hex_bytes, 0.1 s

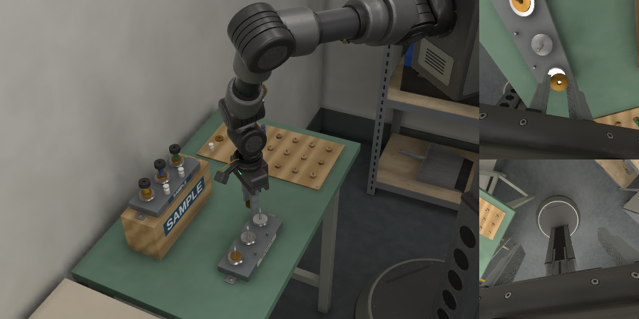R 556 647 1512, 0 100 0, 93 0 37, 110. L -25 1018 1055, 1 100 1, -47 0 88, 25. Base. Camera 1125, -3 64 77, 100 5 0

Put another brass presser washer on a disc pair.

80080080080080080000084D79082D800800800D25800800800
